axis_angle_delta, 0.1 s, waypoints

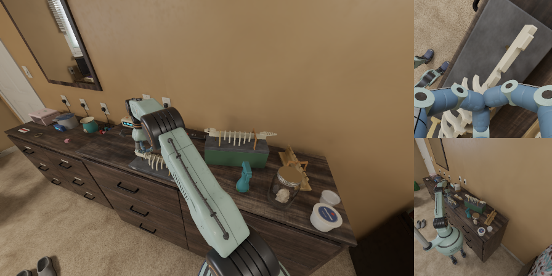R 576 -284 1036, -2 10 -100, 11 -99 -10, 2, tips 0 -6 131, 10 3 133, -9 3 133. Base. Head -64 36. Camera 7 131 1580, 36 -73 -59, -90 -44 0

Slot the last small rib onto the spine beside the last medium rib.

position: 0.0 0.0 -0.7; rotation: -0.74 -0.56 0.37 0.4; gripper: 0.1; thumb: 0.0 0.2 -0.2; index: -1.0 -0.3 -0.7; middle: 1.0 -0.4 -0.7
base: 0.0 0.0 0.0
head: 0.2 0.1
